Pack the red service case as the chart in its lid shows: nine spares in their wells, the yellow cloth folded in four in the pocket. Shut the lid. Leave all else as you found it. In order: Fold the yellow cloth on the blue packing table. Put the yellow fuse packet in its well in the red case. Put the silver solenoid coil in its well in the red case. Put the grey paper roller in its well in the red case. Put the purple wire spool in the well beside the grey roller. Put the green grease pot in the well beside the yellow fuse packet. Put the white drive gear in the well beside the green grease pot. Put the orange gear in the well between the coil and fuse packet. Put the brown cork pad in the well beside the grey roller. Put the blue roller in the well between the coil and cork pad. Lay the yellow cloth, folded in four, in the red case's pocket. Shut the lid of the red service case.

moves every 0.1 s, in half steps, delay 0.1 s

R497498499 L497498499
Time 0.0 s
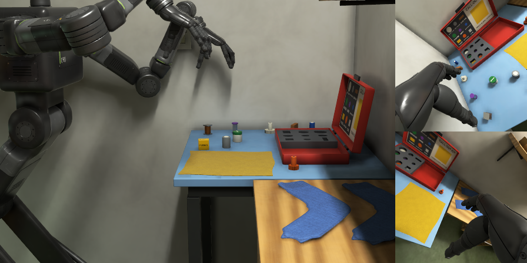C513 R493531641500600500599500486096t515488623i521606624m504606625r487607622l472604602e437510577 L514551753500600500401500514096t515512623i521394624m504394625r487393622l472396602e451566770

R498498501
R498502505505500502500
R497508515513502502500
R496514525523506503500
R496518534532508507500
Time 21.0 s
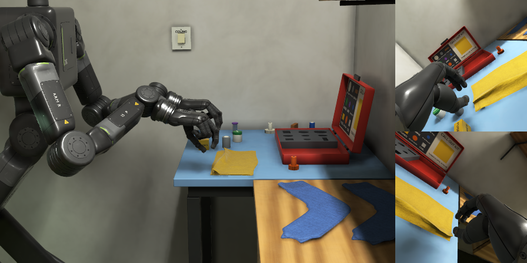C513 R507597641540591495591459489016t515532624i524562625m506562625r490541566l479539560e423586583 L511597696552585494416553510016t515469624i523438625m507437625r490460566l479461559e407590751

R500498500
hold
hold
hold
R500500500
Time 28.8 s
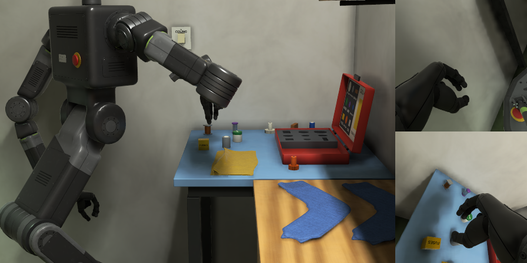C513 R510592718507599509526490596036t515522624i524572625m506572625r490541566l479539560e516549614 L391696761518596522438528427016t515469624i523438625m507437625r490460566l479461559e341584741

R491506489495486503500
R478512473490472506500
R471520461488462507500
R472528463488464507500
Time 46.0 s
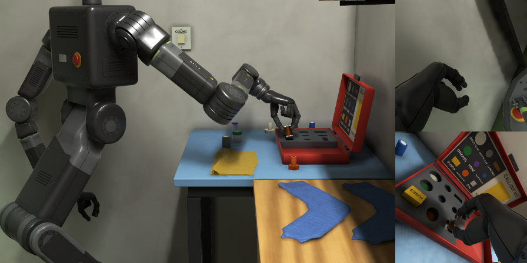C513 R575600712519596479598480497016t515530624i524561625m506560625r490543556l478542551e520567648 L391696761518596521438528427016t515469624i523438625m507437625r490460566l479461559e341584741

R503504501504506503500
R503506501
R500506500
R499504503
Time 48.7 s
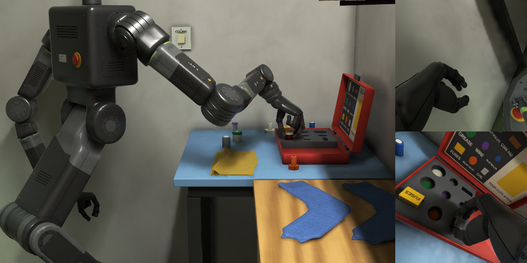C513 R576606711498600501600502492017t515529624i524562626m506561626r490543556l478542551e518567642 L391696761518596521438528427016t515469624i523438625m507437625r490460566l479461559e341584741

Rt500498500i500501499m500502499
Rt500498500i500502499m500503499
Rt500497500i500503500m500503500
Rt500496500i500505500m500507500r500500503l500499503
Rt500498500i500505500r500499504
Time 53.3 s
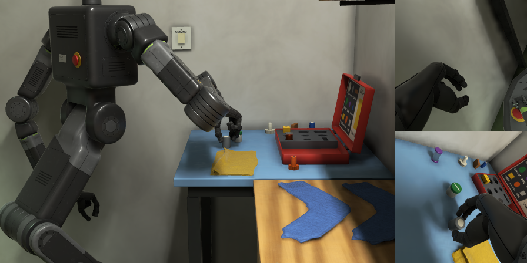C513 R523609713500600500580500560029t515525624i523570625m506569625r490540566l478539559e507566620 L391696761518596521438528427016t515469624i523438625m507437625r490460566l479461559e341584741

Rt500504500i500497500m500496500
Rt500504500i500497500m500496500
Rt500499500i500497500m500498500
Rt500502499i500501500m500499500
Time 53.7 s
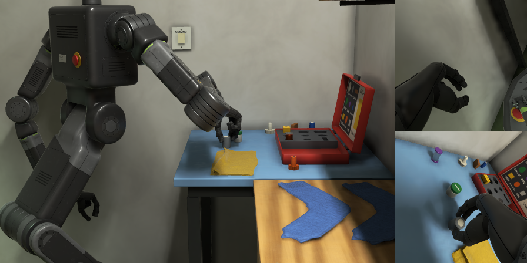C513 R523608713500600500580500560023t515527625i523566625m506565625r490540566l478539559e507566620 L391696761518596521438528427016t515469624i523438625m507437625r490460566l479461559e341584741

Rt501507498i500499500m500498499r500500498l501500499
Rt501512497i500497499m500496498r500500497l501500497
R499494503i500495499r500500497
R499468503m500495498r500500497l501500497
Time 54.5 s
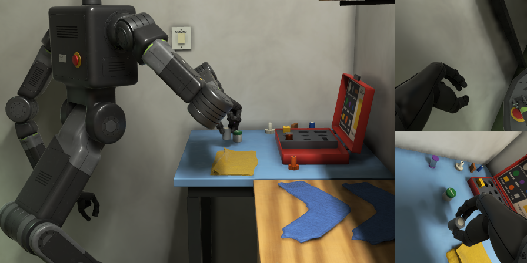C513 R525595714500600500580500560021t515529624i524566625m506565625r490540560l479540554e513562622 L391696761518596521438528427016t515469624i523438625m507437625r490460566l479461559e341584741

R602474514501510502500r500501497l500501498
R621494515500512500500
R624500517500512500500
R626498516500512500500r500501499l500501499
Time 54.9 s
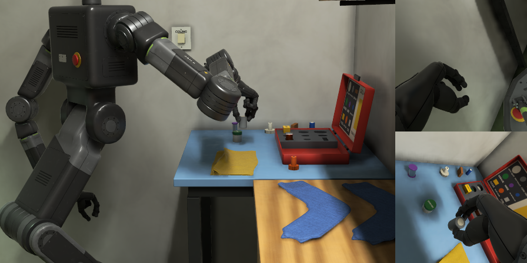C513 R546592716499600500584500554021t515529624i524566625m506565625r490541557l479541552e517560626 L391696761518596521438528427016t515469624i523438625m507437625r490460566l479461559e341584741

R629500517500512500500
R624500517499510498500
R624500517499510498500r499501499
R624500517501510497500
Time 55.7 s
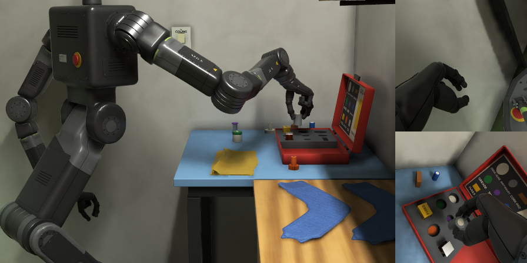C513 R591591721499600500591501542021t515529624i524566625m506565625r490542556l478541551e527557649 L391696761518596521438528427016t515469624i523438625m507437625r490460566l479461559e341584741

R597526514501508497500
R560542509501506497500
R528550505
R504538503
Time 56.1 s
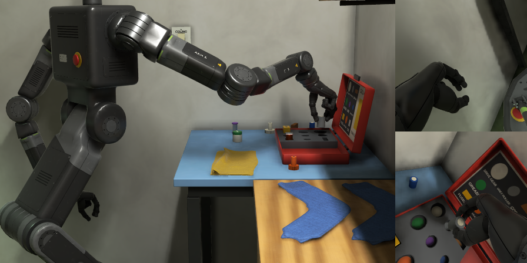C513 R607597723499600501593501538021t515529624i524566625m506565625r490542556l478541551e529556659 L391696761518596521438528427016t515469624i523438625m507437625r490460566l479461559e341584741

hold
R498502501
hold
hold
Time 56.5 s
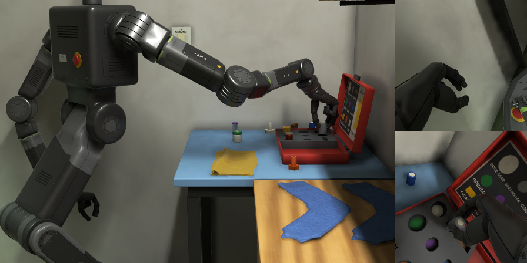C513 R607600723500600500593500537021t515529624i524566625m506565625r490542556l478541551e528557659 L391696761518596521438528427016t515469624i523438625m507437625r490460566l479461559e341584741

hold
R501502502502500499500
R502504499
R502508499
R501508502502500499500
R499512503
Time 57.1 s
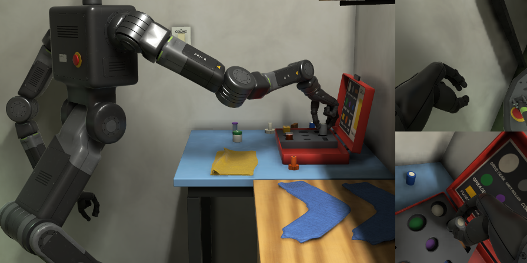C513 R607601723500600501593499537021t515529624i524566625m506565625r490542556l478541551e528557659 L391696761518596521438528427016t515469624i523438625m507437625r490460566l479461559e341584741

R499516503
R500518500
R501516502
R501512502
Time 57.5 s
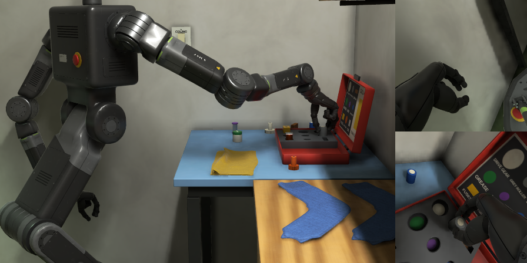C513 R607605723501600502593499537021t515529624i524566625m506565625r490542556l478541551e527558659 L391696761518596521438528427016t515469624i523438625m507437625r490460566l479461559e341584741

R499508503
hold
hold
Rt500505499i500498499m500497499
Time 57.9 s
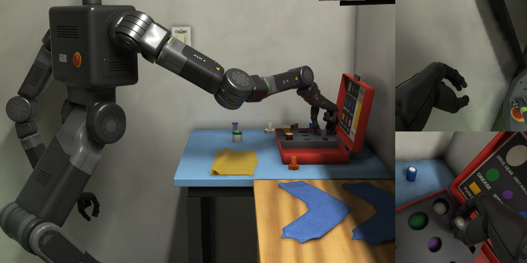C513 R607606723501600502593498537022t515529624i524566625m506565625r490542556l478541551e527559659 L391696761518596521438528427016t515469624i523438625m507437625r490460566l479461559e341584741

Rt500499500i500499500m500499500
R501502502i500501500m500501500
Rt500499500i500502500m500502500
Rt500498500i500503500m500503500
Rt500497500i500503500m500503500
Rt500498500m500503500r500500501
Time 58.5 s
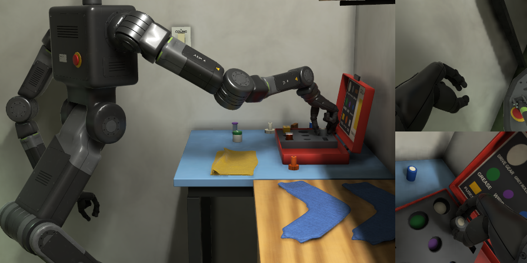C513 R607606723501600502593499537028t515526624i524569625m506568625r490542556l478541551e527559659 L391696761518596521438528427016t515469624i523438625m507437625r490460566l479461559e341584741

Rt500498500r500498503l500499504
R501480502t500497500i500502500m500503500r500499506l500499503
R499450503l501497504e512480489
R481432515500498500500r500500503l501498503
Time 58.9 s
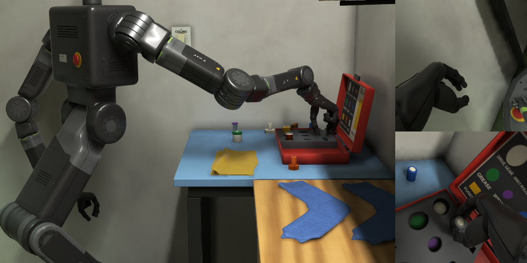C513 R607603723501600502593498537033t515523624i524572625m506571625r490541561l478540555e528558658 L391696761518596521438528427016t515469624i523438625m507437625r490460566l479461559e341584741

R446446535498494501500r500500502l501499503
R414470555498492501500r500500502
R397488565498490501500m500501500r500500502l500500502
R392496570498488501500r500500502
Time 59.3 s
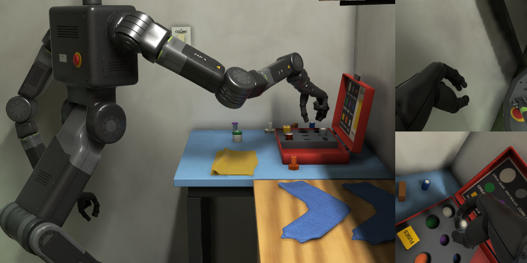C513 R591595733501600502591499542035t515522624i524572625m506572625r490540565l478538559e527559656 L391696761518596521438528427016t515469624i523438625m507437625r490460566l479461559e341584741

R392500570498488501500r500500502
R392500570498488501500
R392502570499490503500
R391500571501488502500e485520531
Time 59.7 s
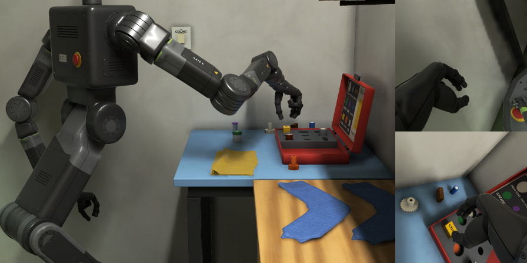C513 R570595746500600501587499549035t515522624i524572625m506573625r490540566l478538559e523564660 L391696761518596521438528427016t515469624i523438625m507437625r490460566l479461559e341584741

R392500570500490500500
R391500568498488501500
R391500571498488501500
R392500570498488501500
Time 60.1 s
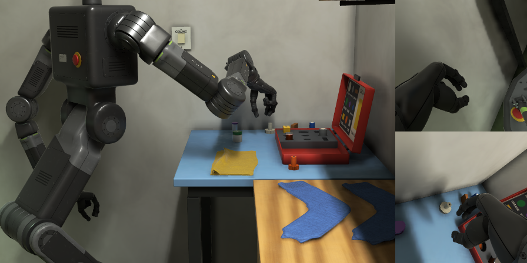C513 R552595757500600500584499555035t515522624i524572625m506573625r490540566l478538559e520568668 L391696761518596521438528427016t515469624i523438625m507437625r490460566l479461559e341584741

R394502569498490501500
R411514557498492501500
R436532541501492502500e478516531
R466538521e487512510
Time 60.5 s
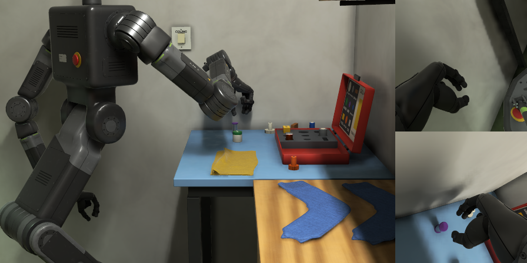C513 R534598768500600500580500559035t515522624i524572625m506573625r490540566l478538559e515571677 L391696761518596521438528427016t515469624i523438625m507437625r490460566l479461559e341584741

hold
R499508503500500500500
hold
hold
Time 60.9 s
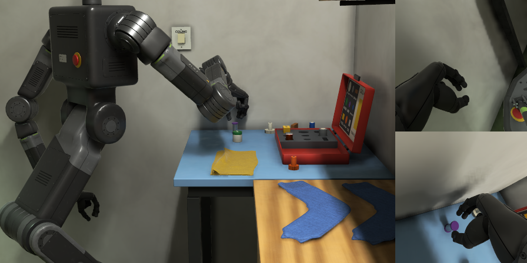C513 R533601769500600500580500560035t515522624i524572625m506573625r490540566l478538559e514572678 L391696761518596521438528427016t515469624i523438625m507437625r490460566l479461559e341584741

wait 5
R503514498
R503530496
R503542496
R502540499
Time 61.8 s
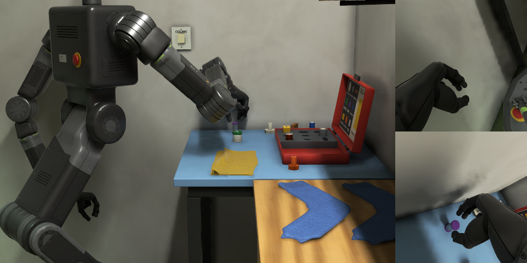C513 R533604769500600500580500560035t515522624i524572625m506573625r490540566l478538559e513574676 L391696761518596521438528427016t515469624i523438625m507437625r490460566l479461559e341584741

R502526499
R501512502
hold
Rt500502500i500498500m500498500
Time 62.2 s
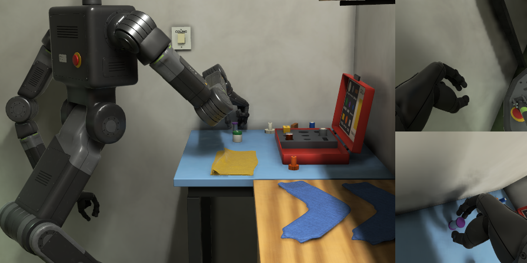C513 R533609769500600500580500560035t515522624i524572625m506573625r490540566l478538559e512575676 L391696761518596521438528427016t515469624i523438625m507437625r490460566l479461559e341584741

Rt500504500i500496500m500496500
Ri500496500m500496500
Rt500503500i500496500m500496500
Rt500503500i500496500m500496500
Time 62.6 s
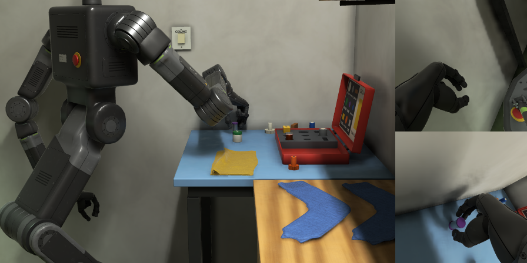C513 R533609769500600500580500560027t515526624i524568625m506568625r490540566l478538559e512575676 L391696761518596521438528427016t515469624i523438625m507437625r490460566l479461559e341584741

Ri500496500m500496500
Rt500503500i500496500m500496500
Ri500496500m500496500
Rt500503500i500496500m500496500
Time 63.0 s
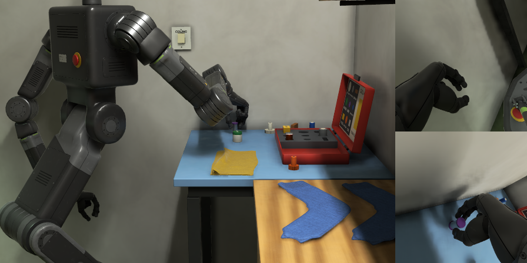C513 R533609769500600500580500560017t515529624i524562625m506562625r490540566l478538559e512575676 L391696761518596521438528427016t515469624i523438625m507437625r490460566l479461559e341584741

Rt500503500i500495500m500496500
Rt500503500i500495500m500496500
Rt500499500i500499500m500496500
Rt500501500i499499500m499500500
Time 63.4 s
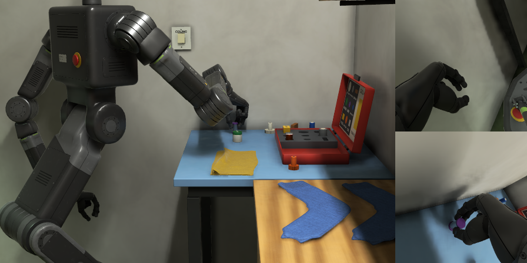C513 R533608769500600500580500560014t515530624i524559626m506559625r490540566l478538559e512575676 L391696761518596521438528427016t515469624i523438625m507437625r490460566l479461559e341584741

Rt500506499i499497499m500499499r500500499l501501500
Rt501510498i499496499m500498499r500500497l501501498
Rm500497499
R502494499i499494499m500496499r500500497l501500497
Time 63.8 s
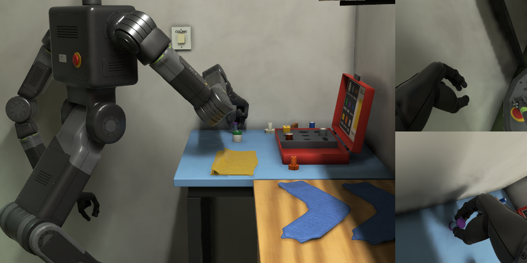C513 R533608769500600500580500560012t515532624i524559626m506559625r490541564l479539557e512575676 L391696761518596521438528427016t515469624i523438625m507437625r490460566l479461559e341584741

R503468501t500508498i499494498r500500497
R504436500m500496498l500500498
R516414491500502500500r500500497l500500498
R529414479500504500500t501509497l500501498
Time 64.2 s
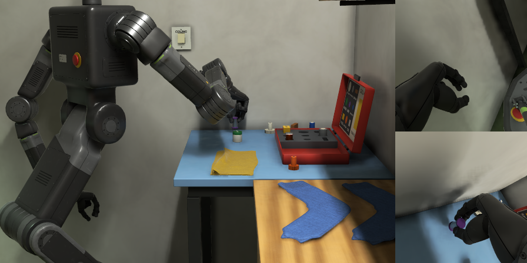C513 R534597768500600500580500559012t515531624i524558626m506558625r490540560l479539554e514572677 L391696761518596521438528427016t515469624i523438625m507437625r490460566l479461559e341584741

R561442457500508500500r500501497l500501498
R585474438498510501500t501510497r500501497l500501498e532476450
R603496426498512501500m500496498l500501498e530478435
R606500424500512500500i499494498r500501498
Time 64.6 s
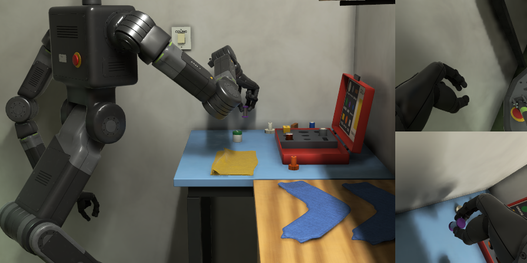C513 R547591758500600500584500555011t515532624i524558626m506558625r490541557l478541552e520567669 L391696761518596521438528427016t515469624i523438625m507437625r490460566l479461559e341584741

R605502425500512500500l500501499
R604502423500514500500r500501499
R602500424500514500500
R602500424500514500500
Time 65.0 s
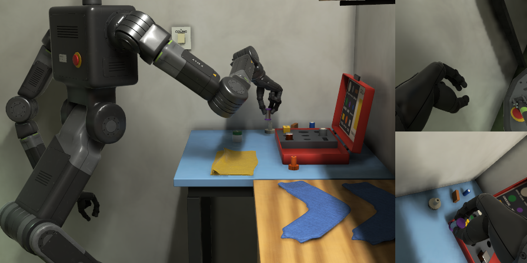C513 R567592743500600500588500548011t515532624i524558626m507559625r490542556l478542551e523564659 L391696761518596521438528427016t515469624i523438625m507437625r490460566l479461559e341584741

R603500426500514500500
R603502426500514500500t501511497m499495498r499501500
R595510433500512500500
R579524441500510500500e508484477
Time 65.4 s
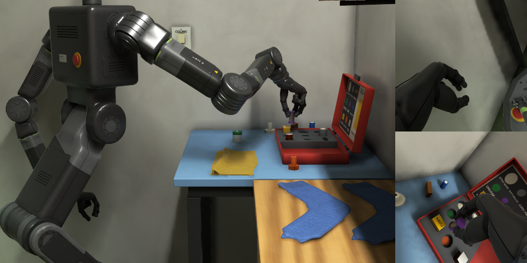C513 R586592729499600500592500540011t515532624i524558626m506558625r490543556l478542551e525560652 L391696761518596521438528427016t515469624i523438625m507437625r490460566l479461559e341584741

R550540463
R522548485499502498500
R503538501
hold
